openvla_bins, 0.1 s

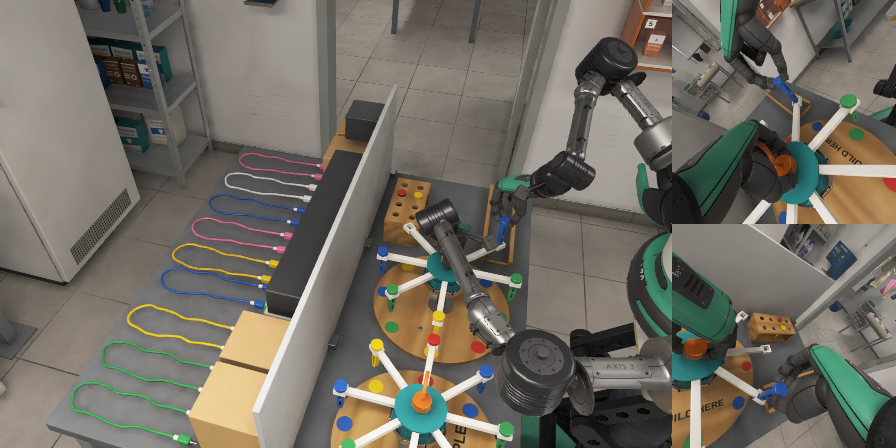R 373 -12 1194, 1 73 68, -50 -59 64, 15, tips 15 30 124, 24 59 125, 6 61 125, -10 43 55, -22 42 50. L 251 76 1181, -1 73 68, -54 57 -62, 23, tips 15 -25 124, 20 -62 125, 4 -63 125, -12 -57 122, -28 -60 109. Base. Camera 1023, -1 -73 -68

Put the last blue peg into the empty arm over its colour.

128 129 128 128 127 127 1 128 128 128 128 128 128 128 128 128 128 128 128 128 128 128 128 128 128 128 128 128 21 128 128 128 128 128 128 128 128 128 128 128 128 128 128 128 128 128 128
